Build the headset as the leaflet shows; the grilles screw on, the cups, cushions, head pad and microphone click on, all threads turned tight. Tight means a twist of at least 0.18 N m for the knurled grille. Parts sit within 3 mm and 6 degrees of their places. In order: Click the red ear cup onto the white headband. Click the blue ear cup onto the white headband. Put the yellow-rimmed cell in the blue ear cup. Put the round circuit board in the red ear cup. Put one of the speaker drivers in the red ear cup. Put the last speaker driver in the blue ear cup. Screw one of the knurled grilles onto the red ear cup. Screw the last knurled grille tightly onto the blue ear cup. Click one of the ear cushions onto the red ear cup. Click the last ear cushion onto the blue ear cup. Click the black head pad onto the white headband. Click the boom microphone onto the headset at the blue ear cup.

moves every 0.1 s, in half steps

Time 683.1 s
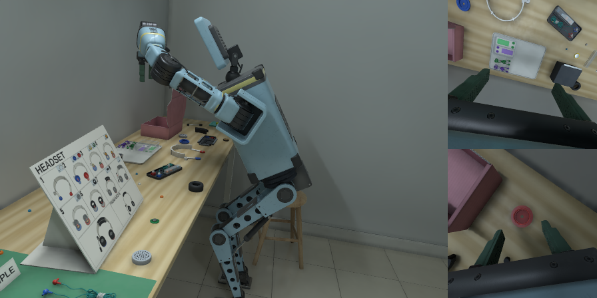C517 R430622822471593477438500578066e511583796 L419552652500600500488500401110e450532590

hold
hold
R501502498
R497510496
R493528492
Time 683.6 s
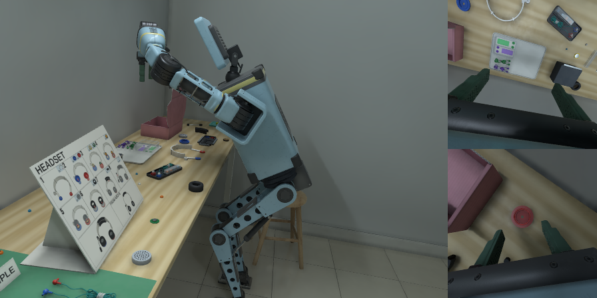C517 R429623822471593477438500578066e511584796 L419552652500600500488500401110e450532590

R487546487
R484556483
R483558485
R484552487
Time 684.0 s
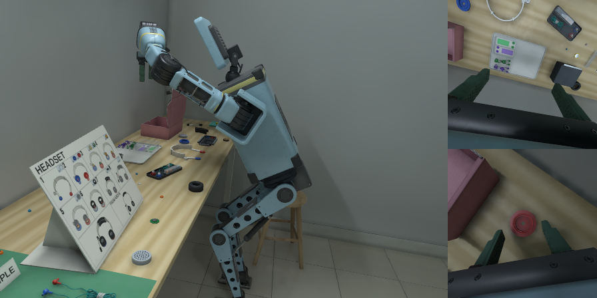C517 R426634819471593477438500578066e510588795 L419552652500600500488500401110e450532590

R486542488
R490530493
R496518496
R499508497
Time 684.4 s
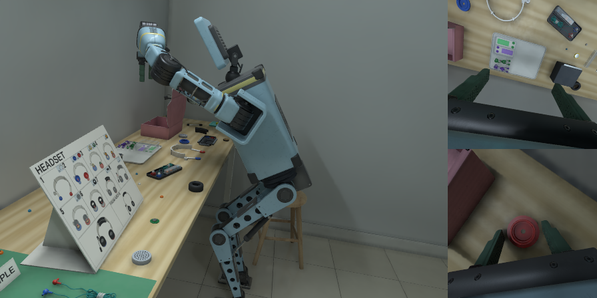C517 R424641817471593477438500578066e508591793 L419552652500600500488500401110e450532590

hold
hold
hold
R500500500500502500460
R497500501500502500460
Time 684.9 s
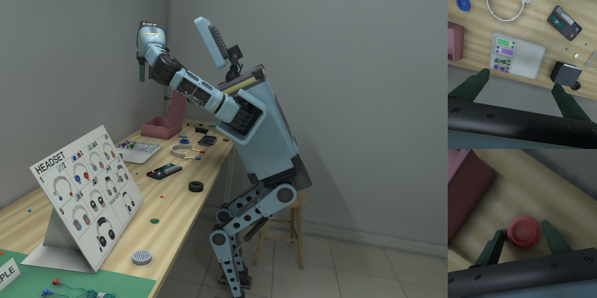C517 R424642817471593477438500578066e508591793 L419552652500600500488500401110e450532590

R497498501500500500460
R500502500500498500490
R500502500500500500490
R500502500500500500490
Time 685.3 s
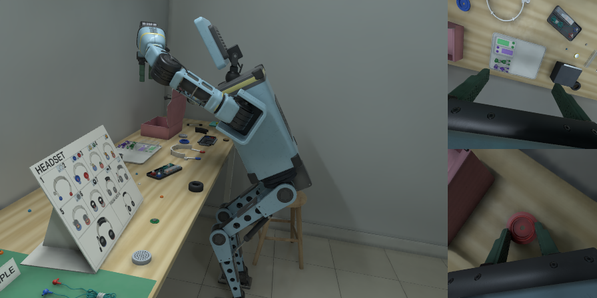C517 R424641817470593477438500578043e508591793 L419552652500600500488500401110e450532590

R500502500500500500490
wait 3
R502498501
R508480506
R517458511
